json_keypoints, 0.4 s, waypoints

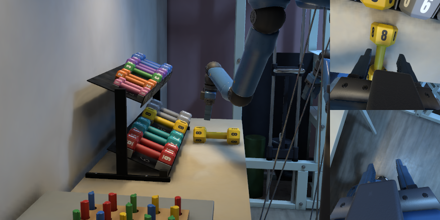R 369 -403 213, 47 -10 -88, -20 -98 1, 49. L 587 54 129, 9 6 -99, 74 -68 3, 60. Base. Camera -996 1357 587, 81 -54 -21, -56 -83 0
{"right": {"points": [312.7, -391.0, 318.4, 375.4, -369.6, 212.6, 361.9, -436.9, 213.2]}, "left": {"points": [575.5, 46.8, 248.4, 615.9, 27.0, 130.3, 557.3, 80.8, 128.0]}, "base": [0.0, 0.0, 0.000]}

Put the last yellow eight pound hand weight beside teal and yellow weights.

{"right": {"points": [312.8, -391.0, 318.4, 375.5, -369.6, 212.6, 362.0, -436.9, 213.2]}, "left": {"points": [564.0, 38.5, 214.5, 598.4, 17.6, 94.6, 540.0, 71.5, 94.8]}, "base": [0.1, -0.1, 0.000]}
